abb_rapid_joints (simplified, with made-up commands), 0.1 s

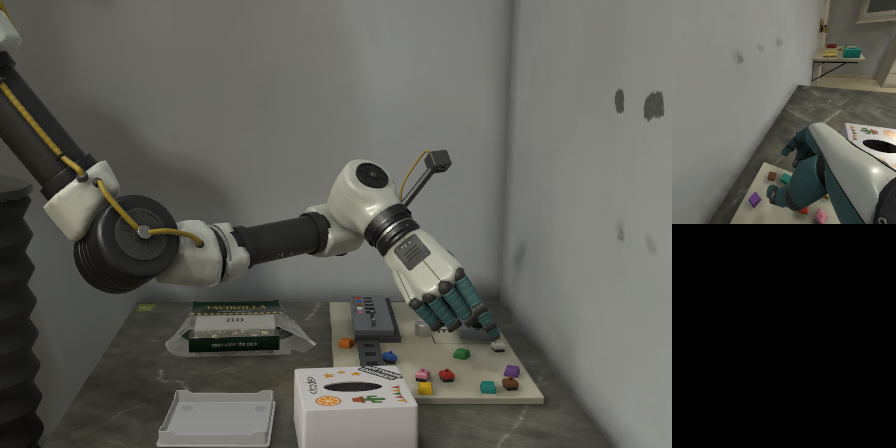R joints 22 27 71 -26 -85 137, 474 -600 93, 48 -42 -77, -65 -76 0, 30, tips 15 15 125, 15 77 126, 6 43 74, -10 40 66, -22 39 60. Torso joints 345. Camera -384 -1154 411, 72 67 -19, 68 -73 1
MoveAbsJ [21.9,27.3,71.1,-26.4,-85.4,137.1], v10, fine, tool0;
g_MoveTo 30.1;
Set_thumb [15.2,15.1,124.8];
Set_index [15.4,77.2,125.7];
Set_middle [6.0,43.3,74.4];
Set_ring [-9.9,40.0,66.3];
Set_little [-21.7,39.2,59.8];
Set_torso [345.1];

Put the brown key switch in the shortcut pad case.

MoveAbsJ [22.7,27.7,68.7,-25.5,-83.6,136.5], v100, fine, tool0;
g_MoveTo 17.8;
Set_thumb [15.2,24.0,124.8];
Set_index [15.4,68.4,125.7];
Set_middle [6.0,42.9,73.8];
Set_ring [-9.9,40.0,66.4];
Set_little [-21.5,39.2,59.9];
